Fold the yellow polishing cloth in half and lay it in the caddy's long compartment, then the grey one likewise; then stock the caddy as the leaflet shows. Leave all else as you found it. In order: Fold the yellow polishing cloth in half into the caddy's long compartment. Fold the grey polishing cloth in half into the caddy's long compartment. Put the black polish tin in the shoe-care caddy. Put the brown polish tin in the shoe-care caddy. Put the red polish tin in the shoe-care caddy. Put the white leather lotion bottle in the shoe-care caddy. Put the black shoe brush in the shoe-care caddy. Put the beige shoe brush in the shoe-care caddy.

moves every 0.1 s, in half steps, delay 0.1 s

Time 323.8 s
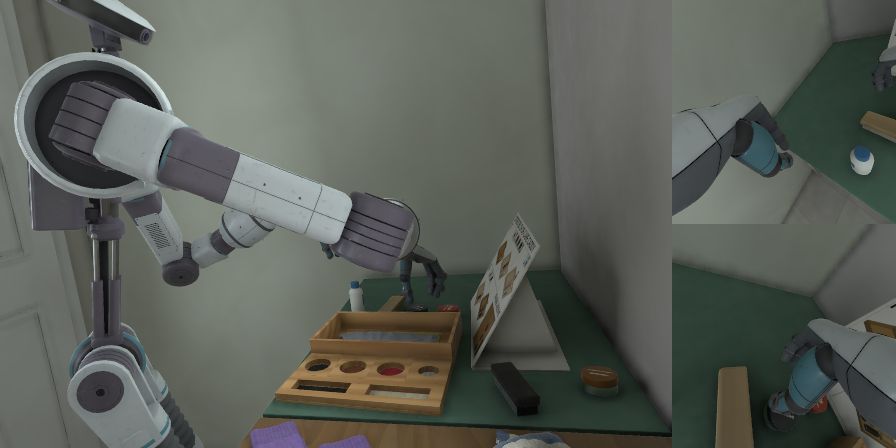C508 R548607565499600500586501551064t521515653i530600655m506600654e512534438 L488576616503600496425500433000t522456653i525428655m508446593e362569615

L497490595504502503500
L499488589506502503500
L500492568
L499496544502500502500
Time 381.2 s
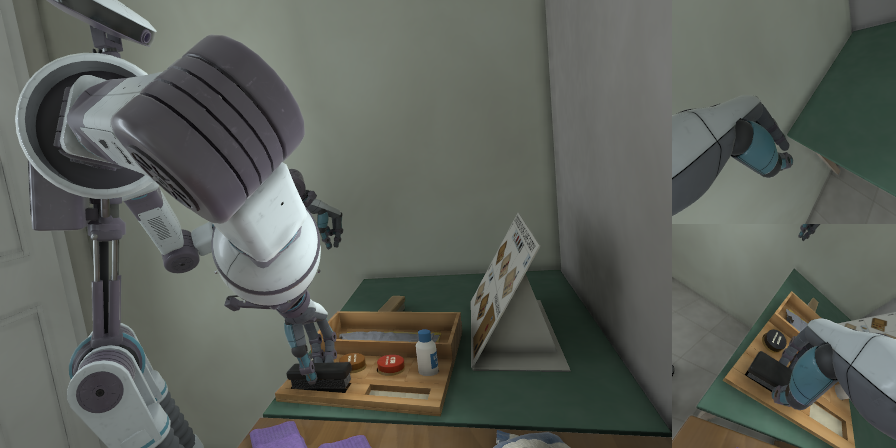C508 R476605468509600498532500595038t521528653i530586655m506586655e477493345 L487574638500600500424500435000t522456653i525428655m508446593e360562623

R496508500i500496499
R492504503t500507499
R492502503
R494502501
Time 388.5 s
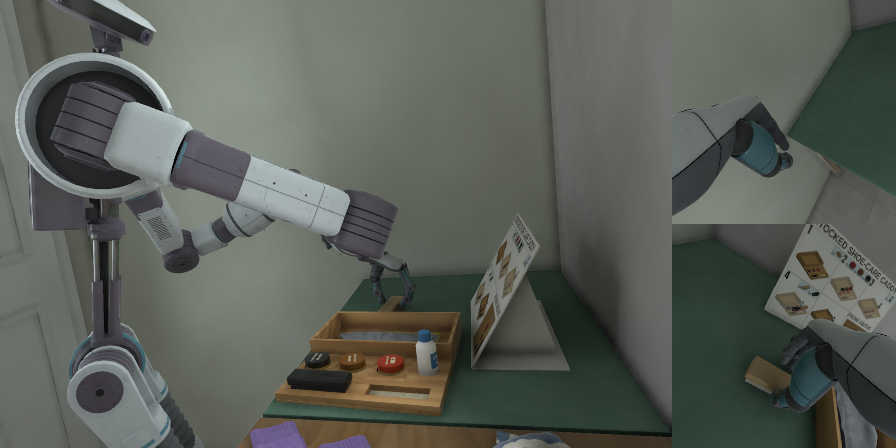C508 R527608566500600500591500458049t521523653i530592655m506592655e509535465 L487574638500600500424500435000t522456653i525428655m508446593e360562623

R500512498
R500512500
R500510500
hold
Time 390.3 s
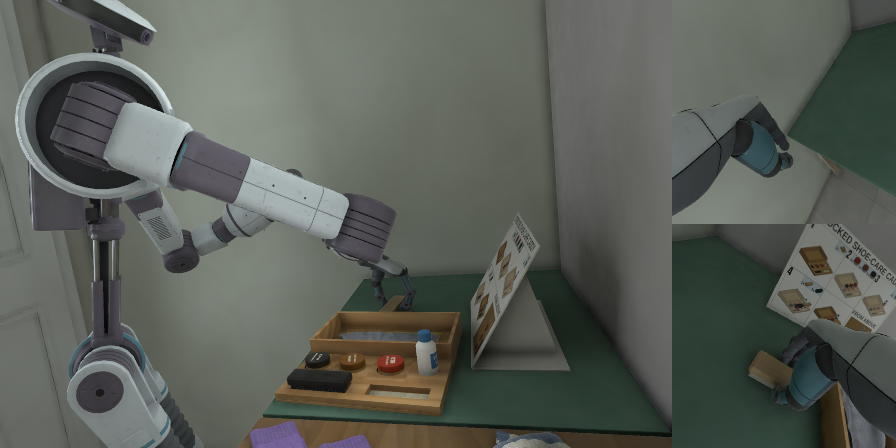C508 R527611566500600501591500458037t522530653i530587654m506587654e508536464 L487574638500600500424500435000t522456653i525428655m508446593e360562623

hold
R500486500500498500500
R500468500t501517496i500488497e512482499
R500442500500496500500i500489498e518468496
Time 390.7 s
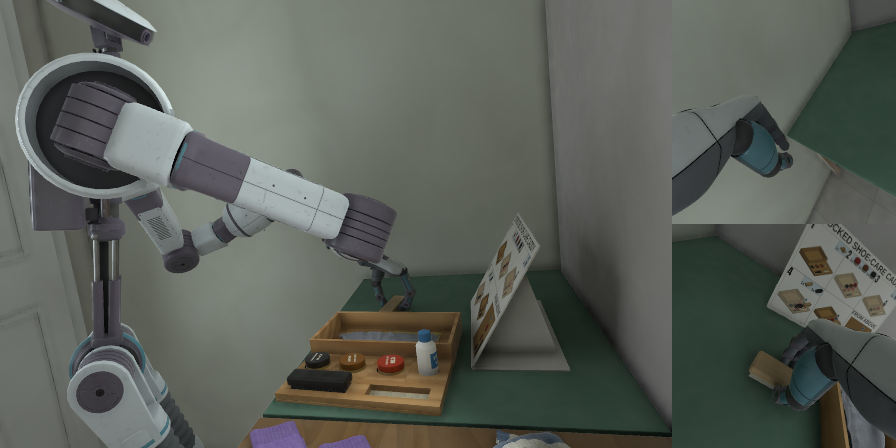C508 R527609566500600501591500459037t521530653i529587654m506587654e509534464 L487574638500600500424500435000t522456653i525428655m508446593e360562623

R500418500498494500500t501516497m500494499e521462493
R500400498500494500500e523456491
R499400492500492502500t501515497e526454483
R496416466498482502500i500490498m500495498e528456452
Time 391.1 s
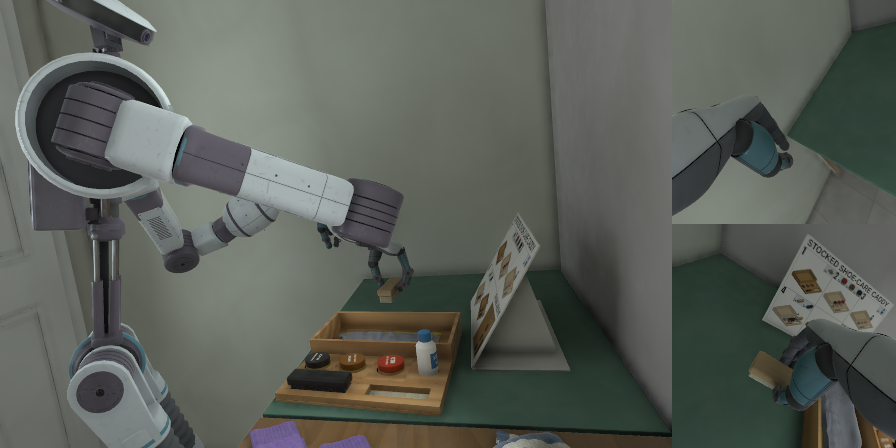C508 R527591566501600501593500463037t521529653i530587654m506587655e514525461 L487574638500600500424500435000t522456653i525428655m508446593e360562623

R493440438498470500500t501514497i500491498e528460418
R492470416500464500500t501513497e523468390
R491488408500464502500i500492498m500496499e515474377
R490500404500464502500e507478372
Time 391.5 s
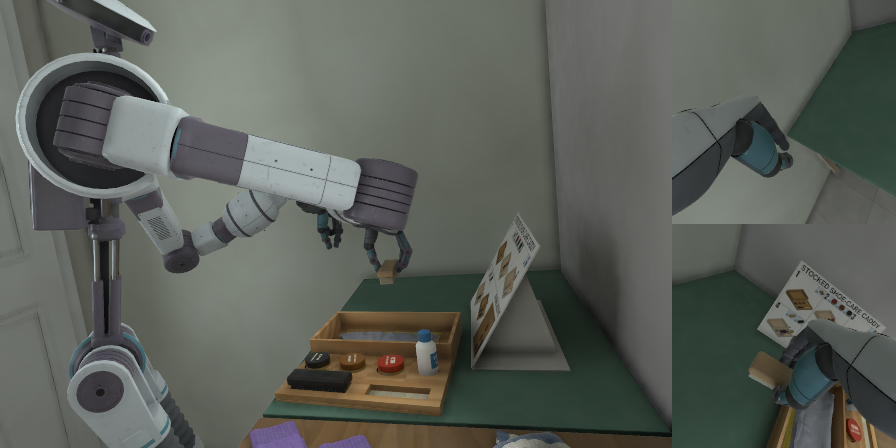C508 R526580552501600501599499484037t521529653i530587654m506587654e519518440 L487574638500600500424500435000t522456653i525428655m508446593e360562623

R491502406500462500500e499474371
R491500406498462500500e490470370
R489500407498464502500e482468369
R489502407500464502500t501514497i500491498m500495498e474468368
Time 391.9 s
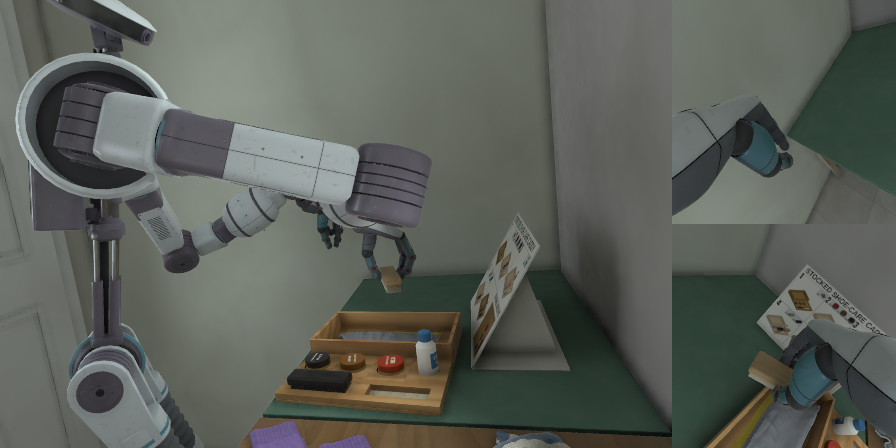C508 R524579532501600500599499512037t521529653i530587654m506587654e517512412 L487574638500600500424500435000t522456653i525428655m508446593e360562623

R489502407500462502500e466464367
R491502406500462502500e458462368
R493500406500464502500e450458371
R491502406500464502500t501515497i500490498e441458376
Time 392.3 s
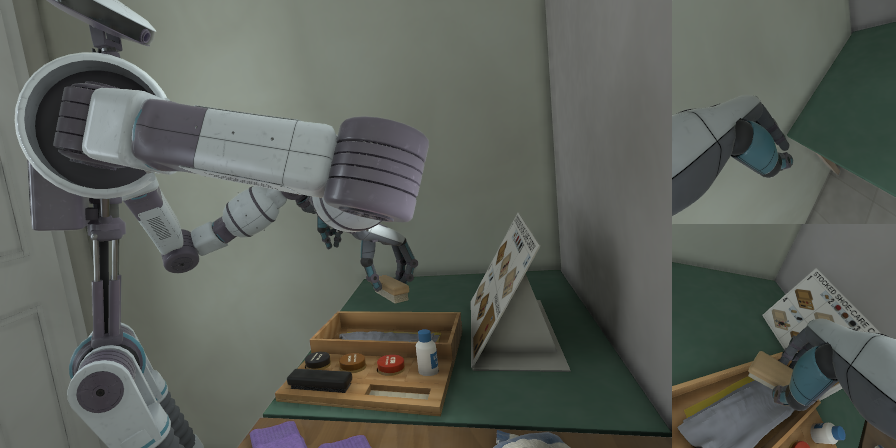C508 R521580512501600500592499539037t521529653i530587654m506587654e509504384 L487574638500600500424500435000t522456653i525428655m508446593e360562623

R491498406500464502500e433456381
R491500406500462502500e426454386
R491502406500462502500e423454394
R491500406502464500500e418454403
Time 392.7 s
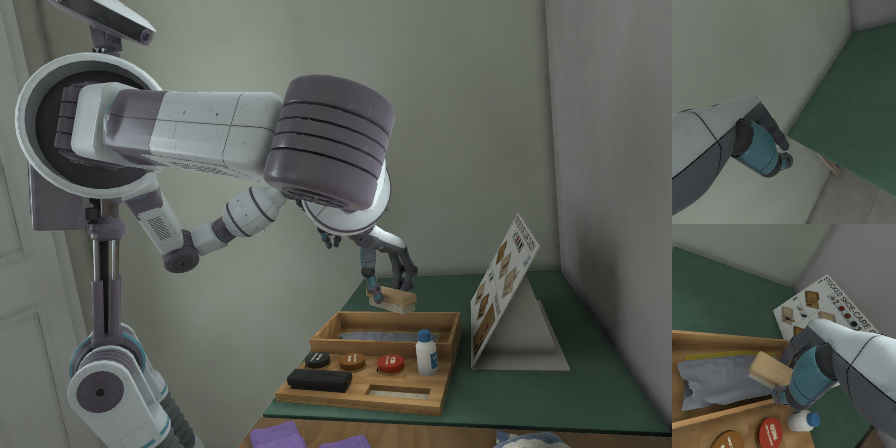C508 R519580494500600500580500561037t521529653i530587654m506587654e498497365 L487574638500600500424500435000t522456653i525428655m508446593e360562623

R491500406500464502500
R491500406500464502500
R493500408500464502500
R493510408500464502500
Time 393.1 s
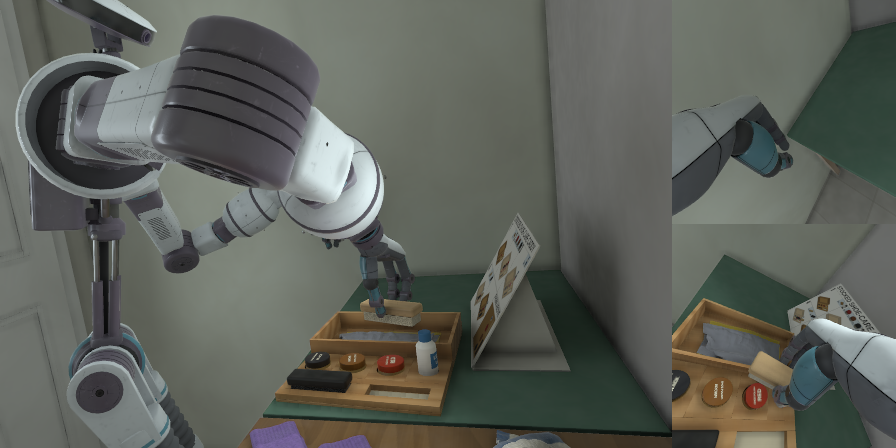C508 R516580472500600500557500582037t521529653i530587654m506587654e475486343 L487574638500600500424500435000t522456653i525428655m508446593e360562623

R494518414500466502500
R496548432500474502500
R501580456500482502500
R501594478
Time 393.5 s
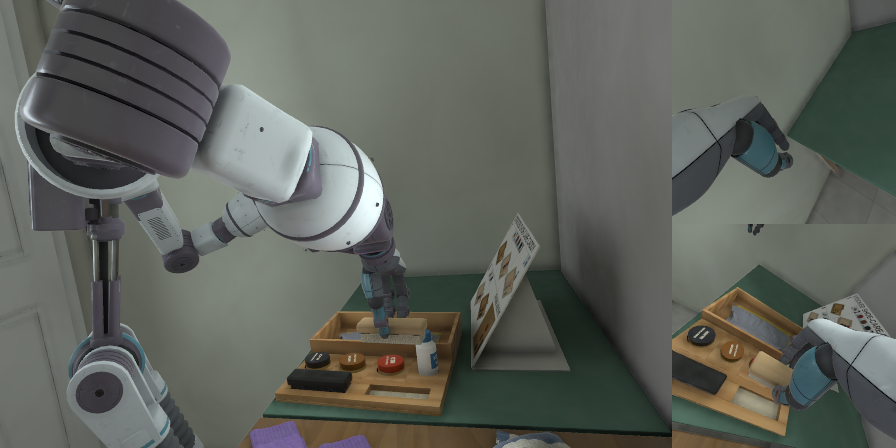C508 R514587456500600501537499593037t521529653i530587654m506587654e466484337 L487574638500600500424500435000t522456653i525428655m508446593e360562623

R503584494498498500500
R502560498
R498534500
R498512500
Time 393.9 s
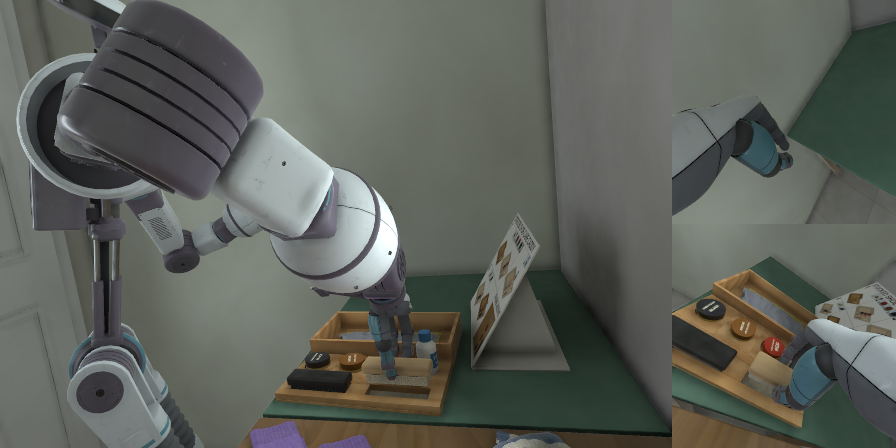C508 R515602454499600500535500594037t521529653i530587654m506587654e470487340 L488574638500600500424500435000t522456653i525428655m508446593e360562623

hold
hold
hold
R500500498500500498500
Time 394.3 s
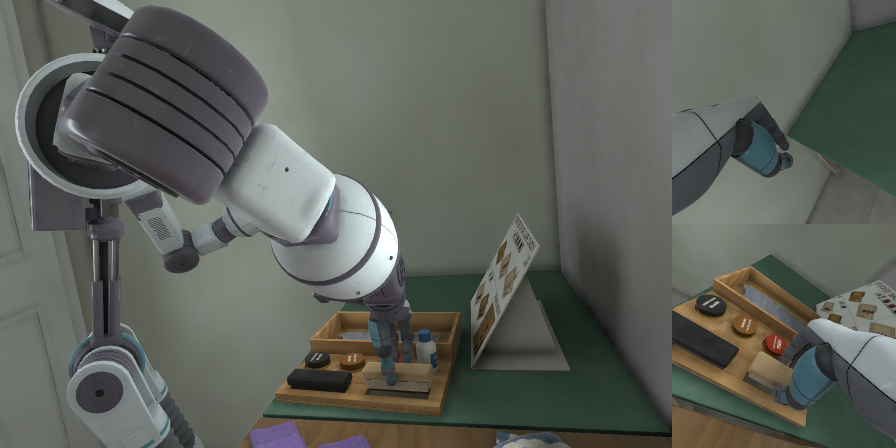C508 R514604454500600500535500594037t521529653i530587654m506587654e471488340 L487574638500600500424500435000t522456653i525428655m508446593e360562623

R493502495497500492500
R489502493494500487500
R489504495494500487500
R496506497
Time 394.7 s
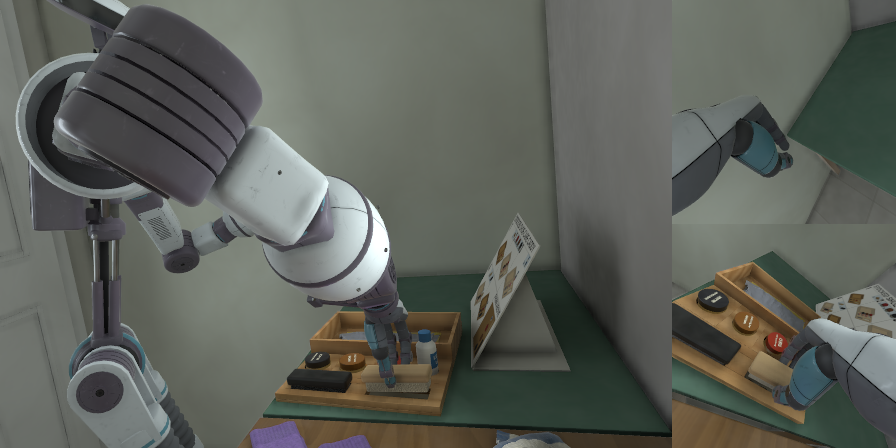C508 R513604453506600498535500594037t521529653i530587654m506587654e470488339 L487574638500600500424500435000t522456653i525428655m508446593e360562623

R500510500
R500510502
R494508503
R490504503
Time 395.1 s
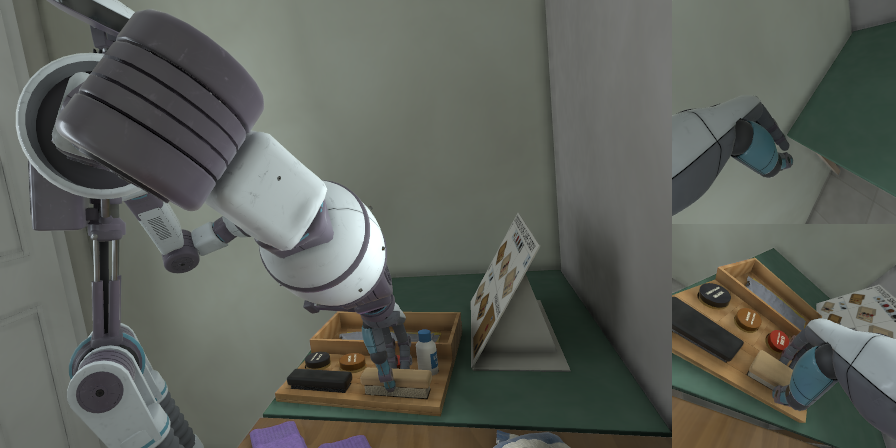C508 R513606453508600497535500594037t521529653i530586654m506587654e470489340 L487574638500600500424500435000t522456653i525428655m508446593e360562623

hold
R496504500502500502500
R500500500500500500500
hold
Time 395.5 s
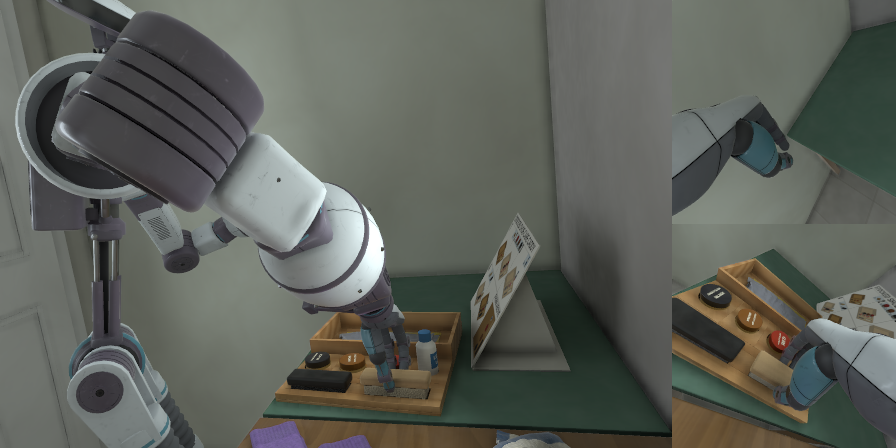C508 R512606453508600497535500594037t520529653i530586654m506587654e470489340 L487574638500600500424500435000t522456653i525428655m508446593e360562623

hold
hold
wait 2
R496498502
R492498503
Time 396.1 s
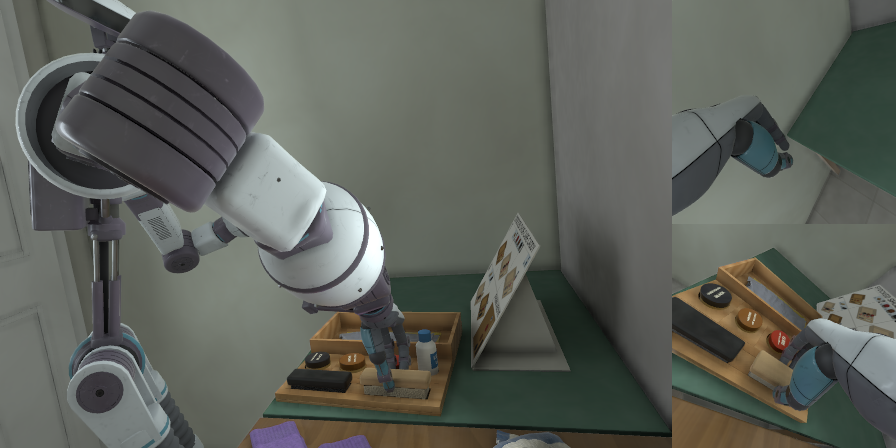C508 R512606453508600497535500594037t520529653i530586654m506587654e470489340 L487574638500600500424500435000t522456653i525428655m508446593e360562623

R488498503
R500500500
hold
hold
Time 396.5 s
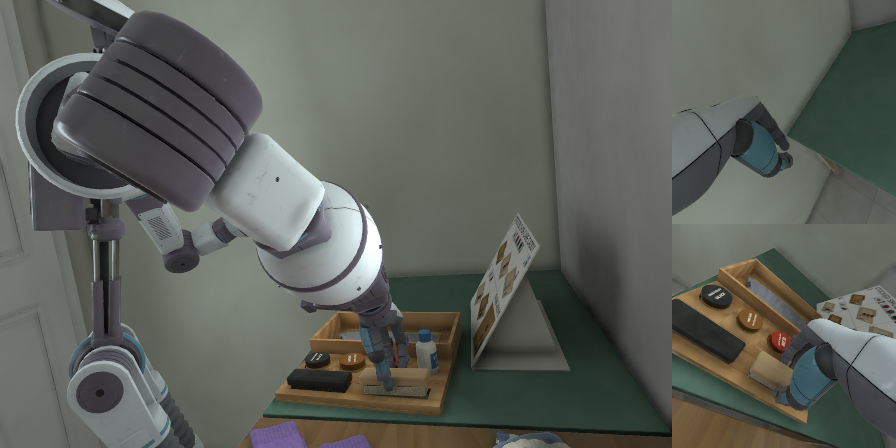C508 R512606453508600497535500594037t520529653i530587654m506587654e470489340 L487574638500600500424500435000t522456653i525428655m508446593e360562623

R500500500
hold
Rt504514497i499490498m501495499
R500502500
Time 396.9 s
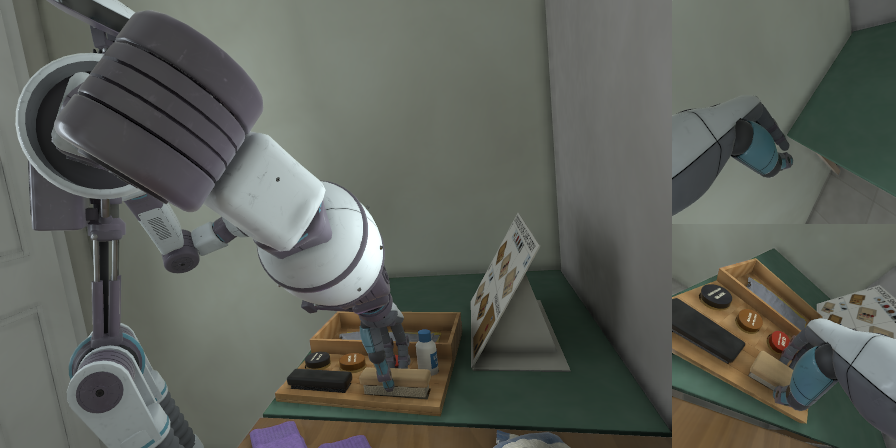C508 R512606453508600497535500594037t520529653i530587654m506587654e470489340 L487574638500600500424500435000t522456653i525428655m508446593e360562623

R500506500500500504500
R500510500503500506500
R500512500505500507500
R500512500503500508500
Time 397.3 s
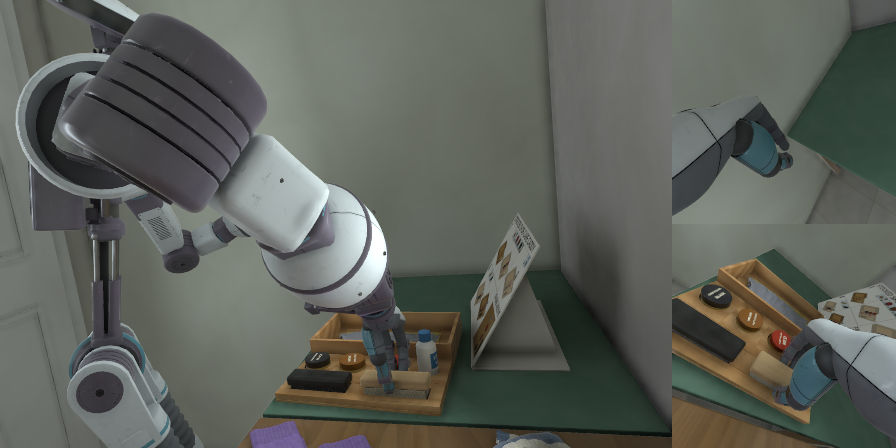C508 R512608453504600498535500594037t520529653i530586654m506587654e471489340 L487574638500600500424500435000t522456653i525428655m508446593e360562623

R500510500503500508500
R500508500503500508500
hold
hold
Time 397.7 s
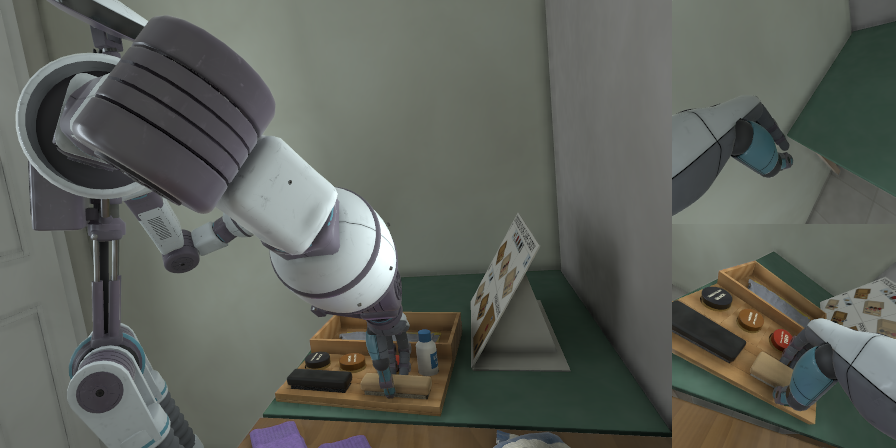C508 R512609453500600500535500594037t520529653i530586654m506587654e472490341 L487574638500600500424500435000t522456653i525428655m508446593e360562623

hold
R500500500
Rt505514498i500491498
hold
hold
R500500500
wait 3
Rt503511498i499493498m500497499
Rt501504500i500498500m500499500
Rt500499500i500501500m500501500
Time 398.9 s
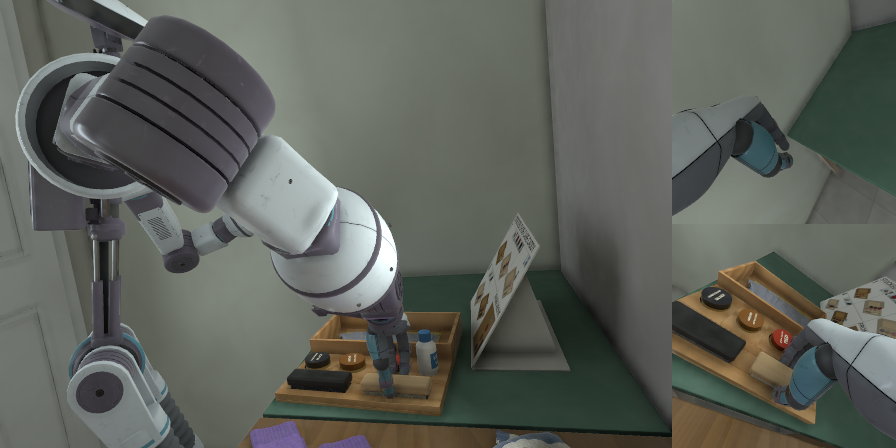C508 R513609453500600500535500594038t521528653i529586654m507587654e472490341 L487574638500600500424500435000t522456653i525428655m508446593e360562623

hold
Ri500501500m500501500
Rt500499500i500501500m500501500
Rt500497500i500503500m500503500
Rt500496500i500503500m500503500
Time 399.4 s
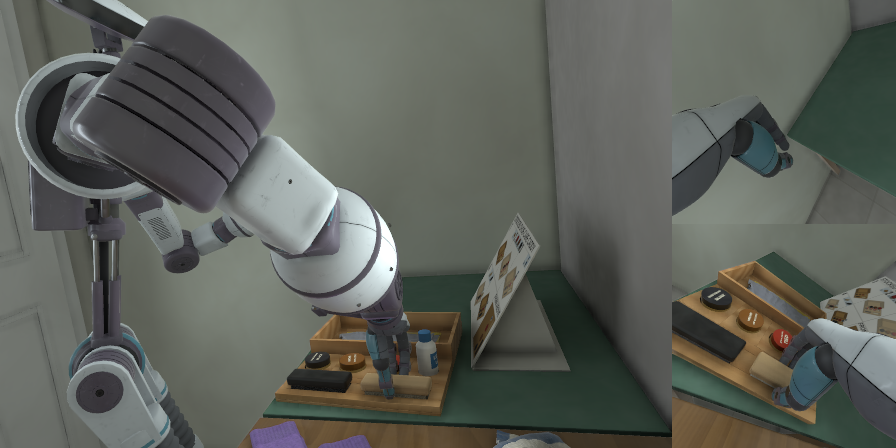C508 R512609453500600500535500594043t520526653i530589655m507589654e472490341 L487574638500600500424500435000t522456653i525428655m508446593e360562623

Rt501497500i500503500
Rt501499500
Rt501501500m500501500
Rm499501500
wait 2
R498490500
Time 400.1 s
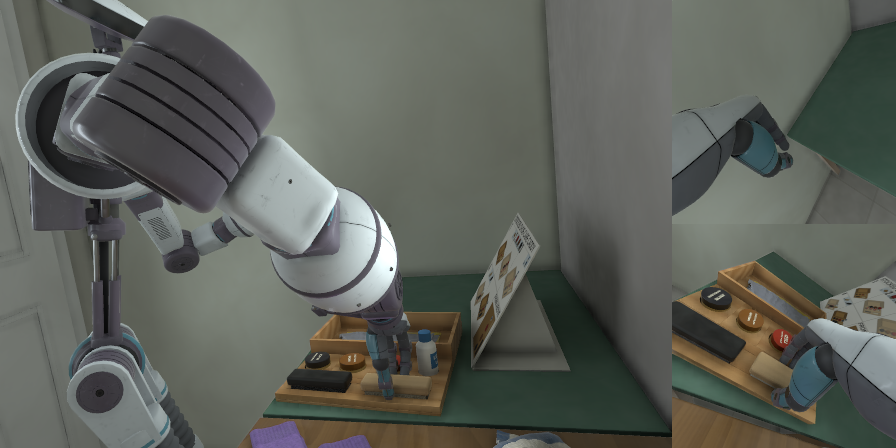C508 R513609453500600500535500594047t521524653i530592655m506592654e472490341 L487574638500600500424500435000t522456653i525428655m508446593e360562623

R498478500
R498454500
R498430500
R492412503
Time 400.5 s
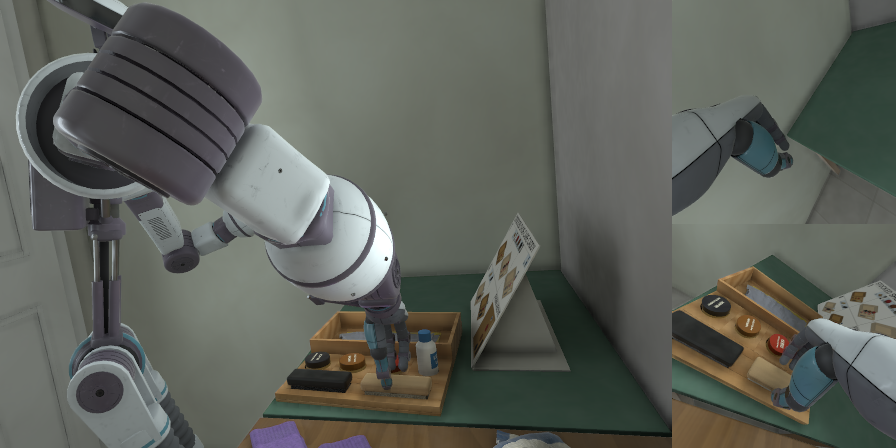C508 R512602453500600500535500594047t521524653i530592655m506592654e470488339 L487574638500600500424500435000t522456653i525428655m508446593e360562623

R482408504
R476416505
R475428507
R481448506
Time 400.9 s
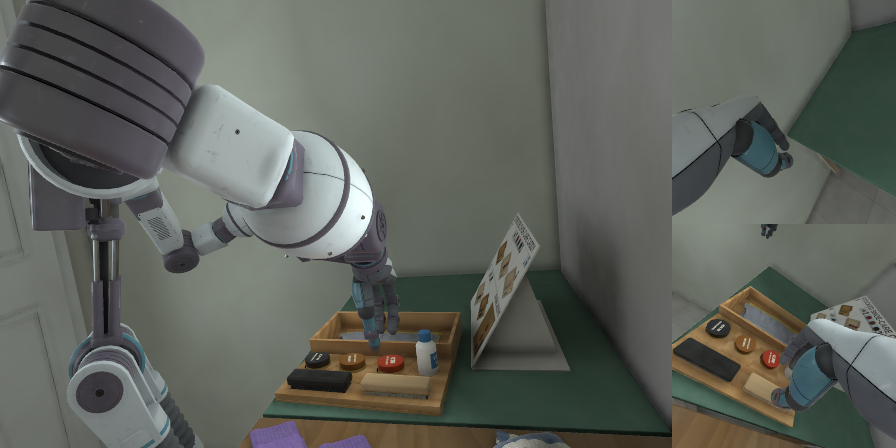C508 R508581454500600500535500594047t521524653i530592655m506592654e460481333 L487574638500600500424500435000t522456653i525428655m508446593e360562623

R486468504
hold
hold
R502500500
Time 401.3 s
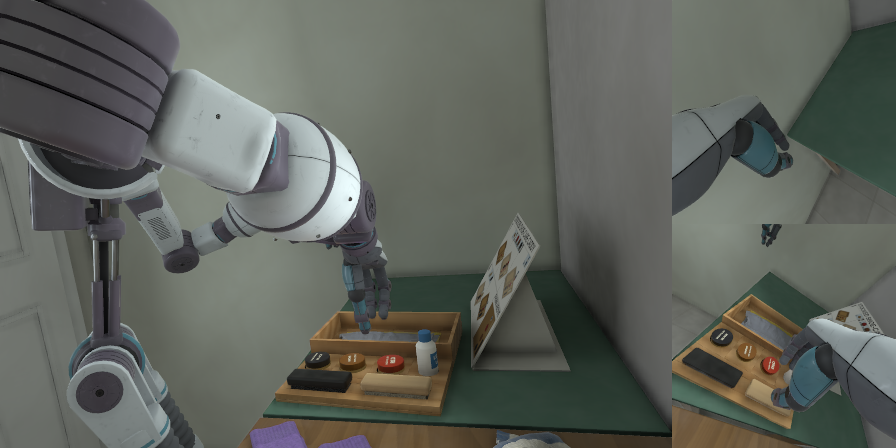C508 R506577455500600500535500594047t521524653i530592655m506592654e458480333 L487574638500600500424500435000t522456653i525428655m508446593e360562623

hold
R500500500
hold
hold
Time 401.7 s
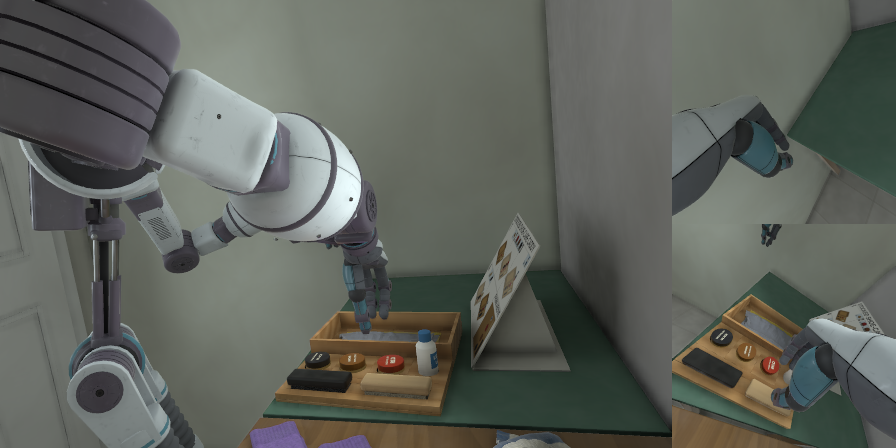C508 R506577455500600500535500594047t521524653i530592655m506592654e458480333 L487574638500600500424500435000t522456653i525428655m508446593e360562623

hold
hold
hold
hold
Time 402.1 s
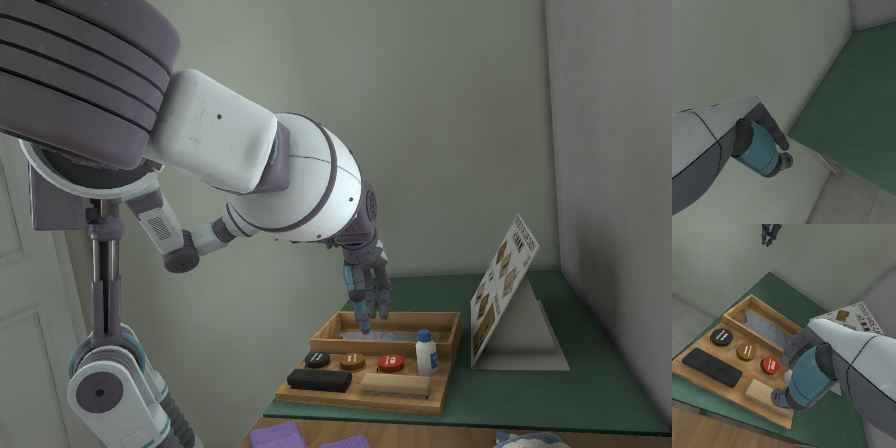C508 R506577455500600500535500594047t521524653i530592655m506592654e458480333 L487574638500600500424500435000t522456653i525428655m508446593e360562623

hold
hold
hold
hold
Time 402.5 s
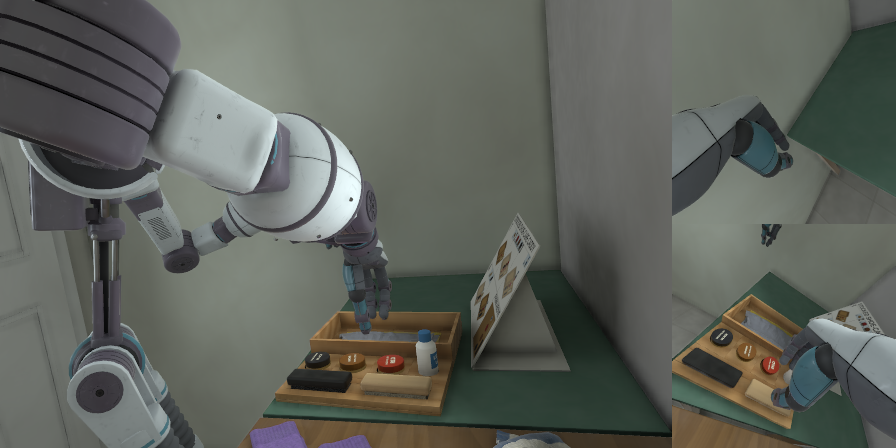C508 R506577455500600500535500594047t521524653i530592655m506592654e458480333 L487574638500600500424500435000t522456653i525428655m508446593e360562623

done
